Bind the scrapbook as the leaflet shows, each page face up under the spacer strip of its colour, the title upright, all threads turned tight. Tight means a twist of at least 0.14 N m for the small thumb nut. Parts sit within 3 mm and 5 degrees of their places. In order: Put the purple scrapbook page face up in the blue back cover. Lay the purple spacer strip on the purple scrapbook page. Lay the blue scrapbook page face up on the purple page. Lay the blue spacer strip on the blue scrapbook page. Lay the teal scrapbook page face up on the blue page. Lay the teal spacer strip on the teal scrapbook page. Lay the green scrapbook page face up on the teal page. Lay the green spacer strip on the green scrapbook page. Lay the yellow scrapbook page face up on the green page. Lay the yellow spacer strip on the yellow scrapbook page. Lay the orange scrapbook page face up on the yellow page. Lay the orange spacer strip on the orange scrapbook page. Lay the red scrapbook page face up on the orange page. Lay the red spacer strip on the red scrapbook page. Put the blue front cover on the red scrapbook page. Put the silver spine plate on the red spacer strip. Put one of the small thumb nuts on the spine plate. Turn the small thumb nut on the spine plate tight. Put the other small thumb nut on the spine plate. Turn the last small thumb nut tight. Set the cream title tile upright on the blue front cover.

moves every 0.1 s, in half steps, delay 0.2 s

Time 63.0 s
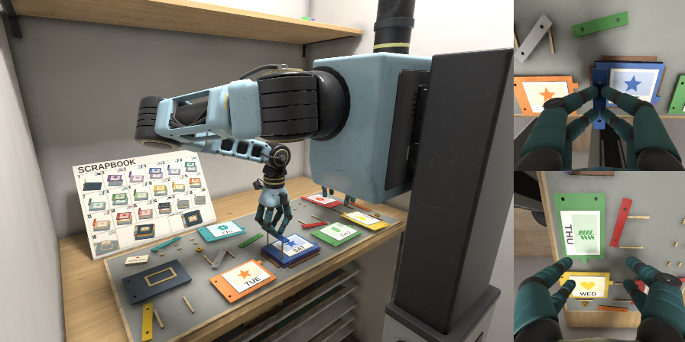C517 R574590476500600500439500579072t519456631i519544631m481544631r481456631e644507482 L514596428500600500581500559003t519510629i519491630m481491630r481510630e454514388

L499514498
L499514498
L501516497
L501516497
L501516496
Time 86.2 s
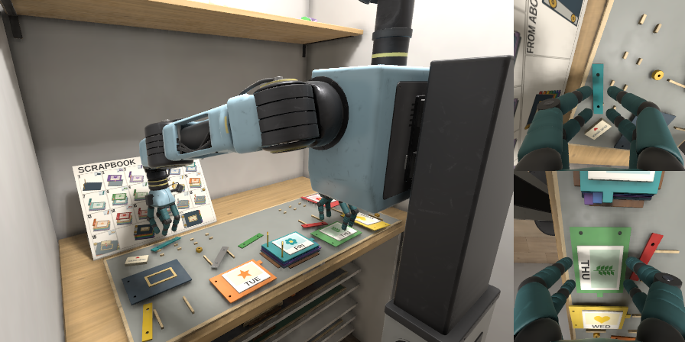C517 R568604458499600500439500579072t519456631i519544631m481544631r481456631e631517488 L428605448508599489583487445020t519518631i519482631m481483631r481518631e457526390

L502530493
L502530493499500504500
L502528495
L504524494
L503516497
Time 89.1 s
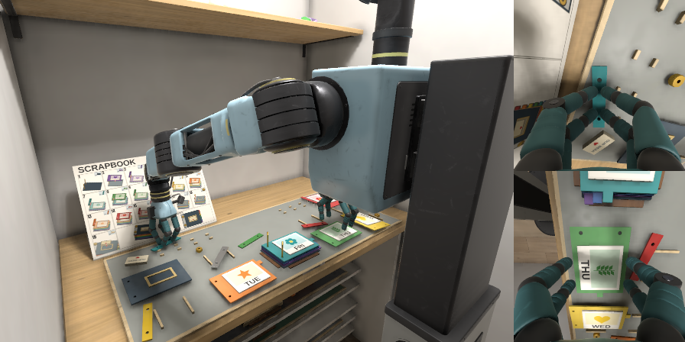C517 R568604458499600500439500579072t519456631i519544631m481544631r481456631e631517488 L428615447506599488583489446003t519509630i519490630m481490630r481509629e460531392

L526438491502488499500t500489495i500517492m500517492r500484492
L557434480503476501500i500518491m500518491r500483491e448450429
L591444468503462501500t500488494i500519490m500519490r500482490
L625460456503450503500t500487494i500520489m500520489r500481490
L652470449505440502500t500486493i500521488m500521488r500480489
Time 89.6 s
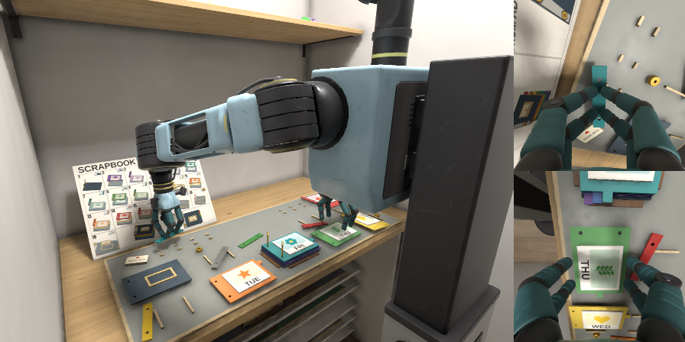C517 R567604458499600500439500579072t519456631i519544631m481544631r481456631e631517488 L433606446506599490587490452003t519509630i519490630m481490630r481509630e454525385

L668474447505434502500i500522488m500522488r500479488
L676476445505430502500t500485492i500523486m500523486r500478487
L677478444503428503500t500484492i500524486m500524486r500477486
L677478444503428503500t500483491i500526485m500525485r500476485
L678478446503428503500i500527484m500526484r500475485
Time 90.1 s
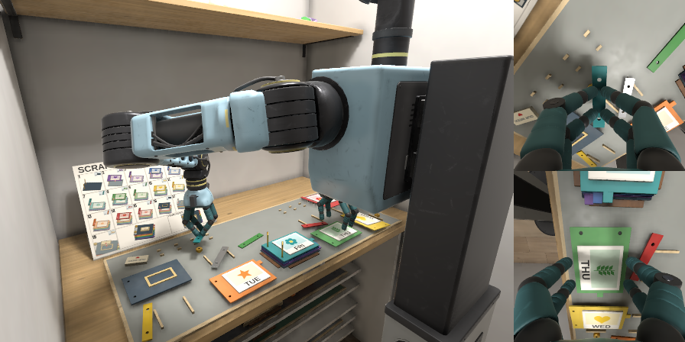C517 R568604458499600500439500579072t519456631i519544631m481544631r481456631e631517488 L463600437505600496600495492003t519509630i519490630m481490630r481509630e447519368

L676478447501428504500t500482490i500528483m500527483r500474483
L668480447501430504500i500529482m500528482r500473483e514518546
L655482452501436504500t500481489i500530481m500529481r500472482
L626486460501448502500t500480489i500530480m500530480r500471481
L593494469499462503500
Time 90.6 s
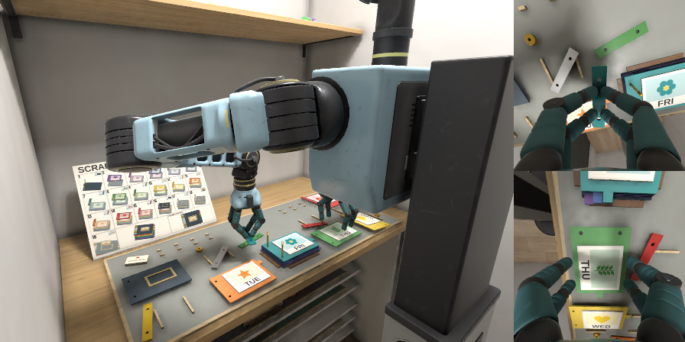C517 R568604458499600500439500579072t519456631i519544631m481544631r481456631e631517488 L497596426501600500592499540003t519509630i519490630m481490630r481509630e448521369

L559500479498476501500
hold
L513502493
hold
hold
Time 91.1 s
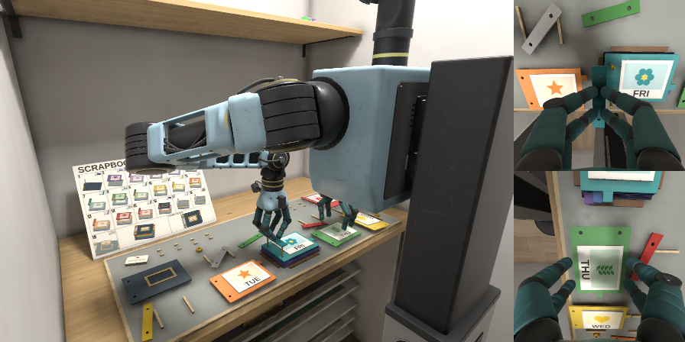C517 R568604458499600500439500579072t519456631i519544631m481544631r481456631e631517488 L513595422500600500581500559003t519509630i519490630m481490630r481509630e451525378

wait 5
L500500500
L501500504
L503500508
L504498511
L505498513
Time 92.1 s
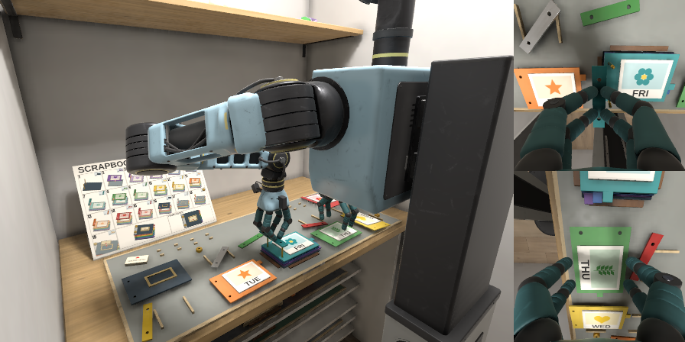C517 R568604458499600500439500579072t519456631i519544631m481544631r481456631e631517488 L513595422500600500581500559003t519509630i519490630m481490630r481509630e452526379

L505500513
L505500513502500499500
L505500513
L505498513
L505498513
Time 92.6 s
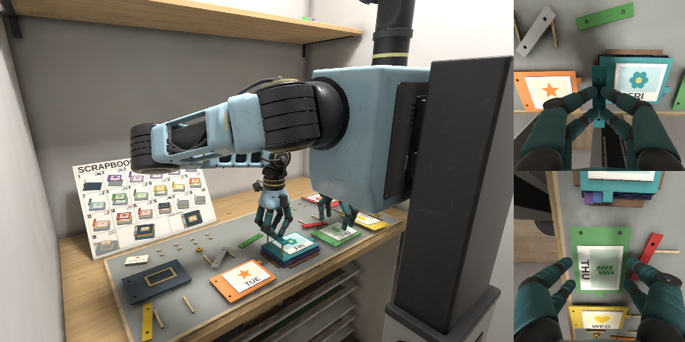C517 R568604458499600500439500579072t519456631i519544631m481544631r481456631e631517488 L514596425500600500581500559003t519509630i519490630m481490630r481509630e453526381

L504498511
L503502509
L502508506
L501512502
L500514500
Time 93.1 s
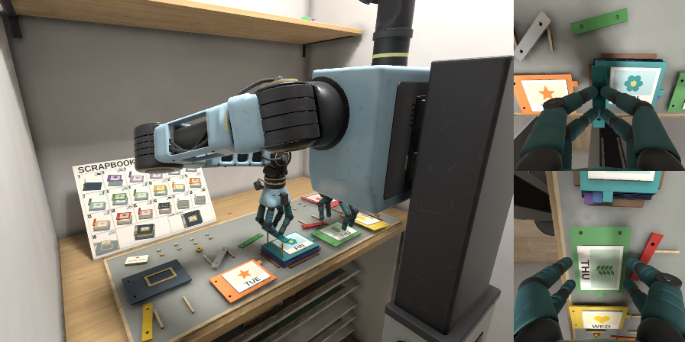C517 R568604458499600500439500579072t519456631i519544631m481544631r481456631e631517488 L515596428500600500581500559003t519509630i519490630m481490630r481509630e454526383

L499514498
L499514498
L501514497
L501514497
L501514497
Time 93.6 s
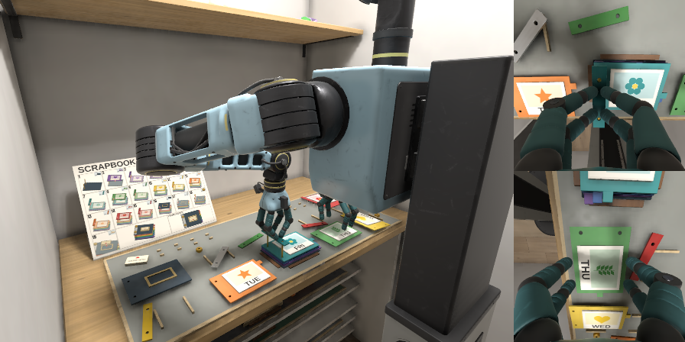C517 R568604458499600500439500579072t519456631i519544631m481544631r481456631e631517488 L514599428500600500581500559003t519509630i519490630m481490630r481509630e454527383

L501516497
L501516497
L499514498
L499514498
L499514498
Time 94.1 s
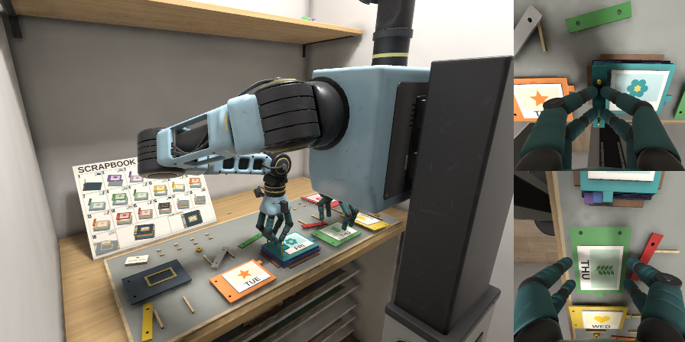C517 R568604458499600500439500579072t519456631i519544631m481544631r481456631e631517488 L515602428501600500581500559003t519509630i519490630m481490630r481509630e455529383

L501514497
L501514497
L501514497
L499516498
L499516498
